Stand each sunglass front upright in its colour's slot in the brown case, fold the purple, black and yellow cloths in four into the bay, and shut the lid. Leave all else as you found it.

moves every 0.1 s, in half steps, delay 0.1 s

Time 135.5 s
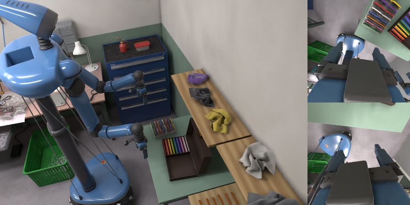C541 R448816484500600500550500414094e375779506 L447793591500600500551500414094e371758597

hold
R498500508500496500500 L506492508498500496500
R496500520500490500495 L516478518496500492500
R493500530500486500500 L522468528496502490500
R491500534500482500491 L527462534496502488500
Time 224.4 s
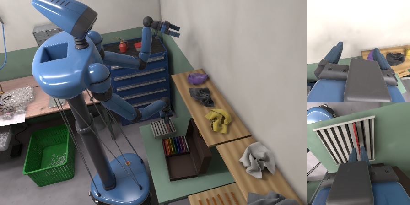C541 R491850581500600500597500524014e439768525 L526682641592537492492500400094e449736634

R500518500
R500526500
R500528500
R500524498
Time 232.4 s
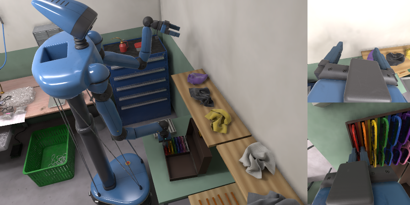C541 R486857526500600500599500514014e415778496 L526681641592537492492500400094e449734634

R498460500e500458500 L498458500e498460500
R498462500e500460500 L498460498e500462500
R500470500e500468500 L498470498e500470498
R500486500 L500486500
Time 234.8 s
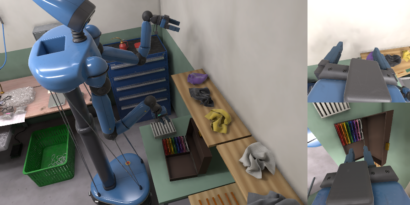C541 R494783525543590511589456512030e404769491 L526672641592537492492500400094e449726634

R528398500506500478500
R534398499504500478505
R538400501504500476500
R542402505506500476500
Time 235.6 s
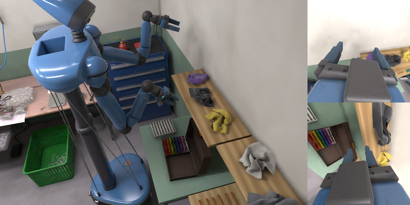C541 R511742526570570517569429508039e425768500 L526672641592537492492500400094e449726634

R556416509506500478500
R558418509506500478500
R556422509504500482500
R554428509502500488504
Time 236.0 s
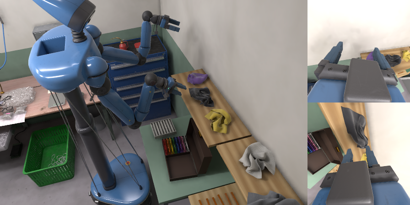C541 R523724529580557520557418505042e441763505 L526672641592537492492500400094e449726634

R554434509502500492500
R552438509
R548442507
R546448507500500500503
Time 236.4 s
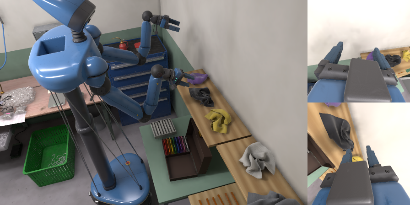C541 R537708531582553521553416504046e461751510 L526672641592537492492500400094e449726634

R544452507
R540454507
R536460507
R530466505
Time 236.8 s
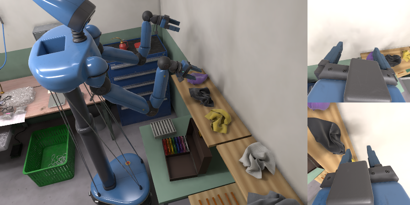C541 R545699532582553520554416504049e470744512 L526672641592537492492500400094e449726634

R516480502
R504494500500500500504
hold
hold
hold
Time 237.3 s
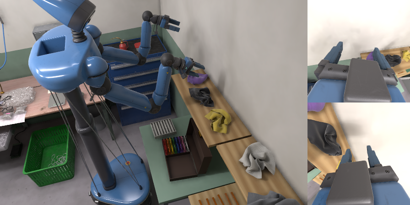C541 R549696533582553520554416504049e474739513 L526672641592537492492500400094e449726634

R500498500500500498503
R500498500500500498497
R500500500500500500500
hold
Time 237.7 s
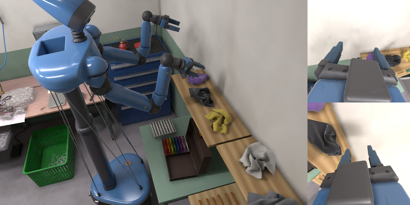C541 R549695533582553520553415505053e474739513 L526672641592537492492500400094e449726634

hold
hold
B500497500
B499489499
B499477499
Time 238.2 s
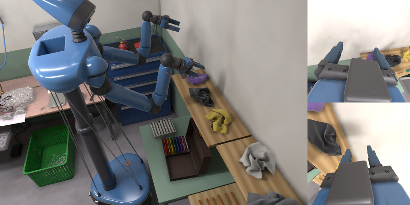C541 R549695532582553520553415505050e474739511 L526672641592537492492500400094e449726632

B499465498
L504496480 B498456497
R504502480 B497450496
B497447497
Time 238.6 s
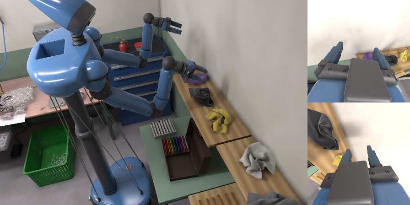C541 R552695516582553520553416504050e478739492 L530672624592537491491500400094e454726613

B498448497
B498453497
B498460498
B498469498
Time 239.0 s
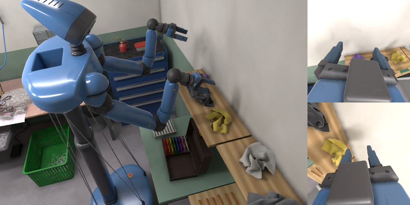C541 R557696492583553519553416503050e481739475 L536672601592537491490500401094e459726596

B499479498
B499491499
hold
hold
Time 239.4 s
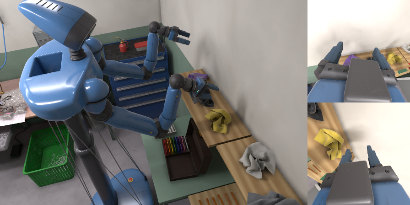C541 R558696481583553519554416503050e483739465 L538672590592537490490500401094e461726586

hold
hold
hold
hold
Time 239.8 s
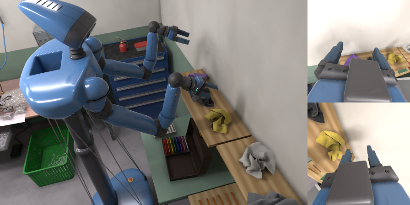C541 R558695484583553519553415504050e483739465 L537672593592537490490500401094e461726586

hold
hold
hold
L494518502500498504496
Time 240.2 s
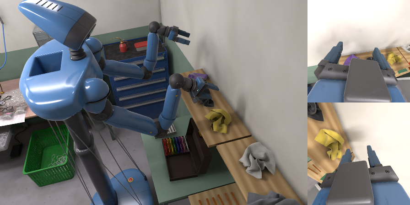C541 R558696483583553519553416503050e483739465 L538672591592537490489500401094e461726586

L492536498500496508491
L492548492500494512500
L490554490500494514485
L488560488500494514500
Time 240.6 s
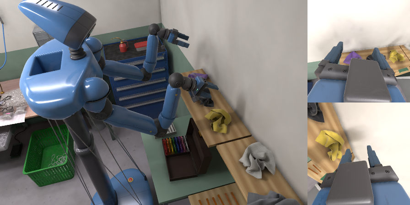C541 R558695483583553519553416503050e483739465 L536681591590544493493499400079e459731583

L486566490500492516493
L484572494500492518500
L484572494500492516493
L486572492500492518500
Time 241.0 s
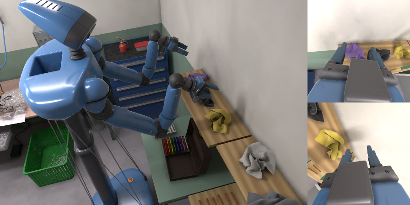C541 R558695483583553519553416503050e483739465 L533694589585553498498499400072e456737579

L486572490500492518494
L484572490500492518500
L484568490500492516495
L486562492498494514500
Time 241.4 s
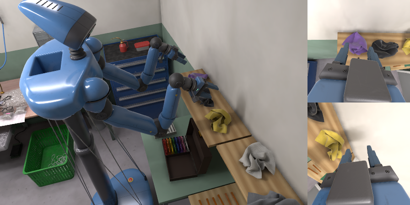C541 R558695483583553519553416503050e483739465 L530710588577564503504499400059e451744573

L488556494498494514496
L488550494500494512500
L490540496500496510500
L494520496500498506500
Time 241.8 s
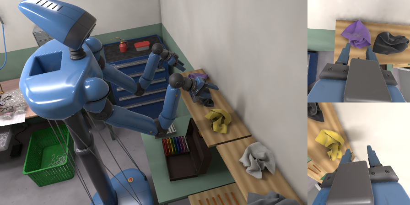C541 R558695483583553519553416503050e483739465 L527724586569572506509499400050e445750569

L498506498
hold
hold
hold
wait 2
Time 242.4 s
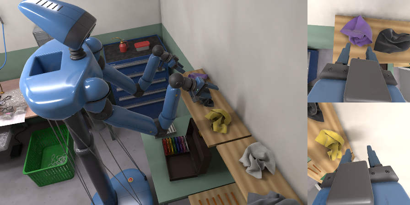C541 R558695483583553519553416503050e483739465 L527726586568573507510500400050e445750568

L500498498
hold
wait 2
L508500512498494504500
L518502524498488508503
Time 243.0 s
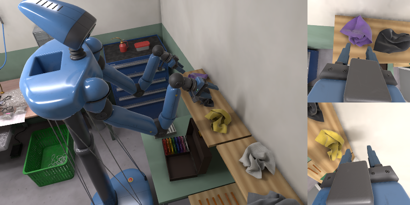C541 R558695483583553519553416503050e483739465 L527726585568573507510500400050e445750568

L527506532496486510500
L533508535496484512500
L537508539496480514500
L537510541494478514496
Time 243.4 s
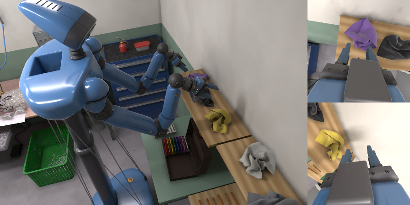C541 R558695483583553519553415503050e483739465 L533727593560579512522498403053e453743571

L537514543494478516500
L539516541494478516492
L537520539496478514500
L535524537496480514500
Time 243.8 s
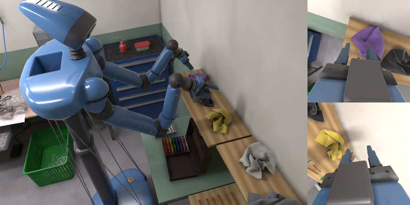C541 R558695483583553519553415503050e483739465 L542731603547587517539497408049e460734574

L533526533494480514500
L528528528496482512500
L522528520498486510500
L516524514498488508500
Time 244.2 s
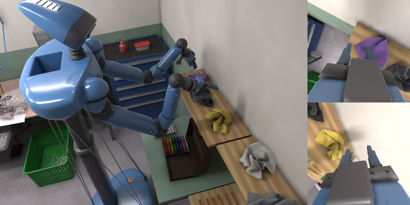C541 R558695483583553519553416503050e483739465 L548737609536591520551499414045e464727576

L508514506498492504503
hold
hold
hold
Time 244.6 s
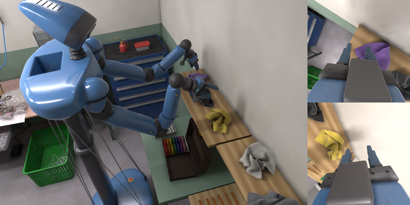C541 R558696483583553519553416503050e483739465 L551740611531593521556500417048e466724576

L498500500500500500496
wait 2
L500498500500500500506
hold
L500500500
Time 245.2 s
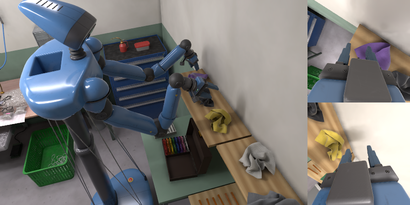C541 R558695483583553519553416503050e483739465 L551740611531593521556500417048e466724576

L496510500
L494518498
L494524498
L492528498
